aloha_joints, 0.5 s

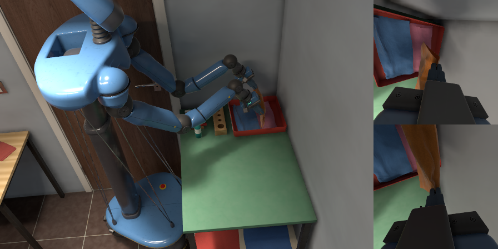R joints -28 39 72 -16 -78 -64, 712 48 977, 59 0 -81, 81 0 59, 3. L joints 3 29 92 2 -85 88, 711 239 995, 59 0 -81, 81 0 59, 2. Torso joints 677. Base. Camera 418 -1282 2217, -5 72 -69, 99 -3 -11
[0.046, 0.511, 1.603, 0.026, -1.487, 1.536, 0.02, -0.484, 0.674, 1.255, -0.283, -1.367, -1.113, 0.03, 0.677, 0.000, 0.000, 0.000]

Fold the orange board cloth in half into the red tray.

[0.137, 0.538, 1.515, 0.083, -1.394, 1.449, 0.01, -0.545, 0.783, 1.019, -0.342, -1.235, -1.007, 0.02, 0.677, 0.000, 0.000, 0.000]
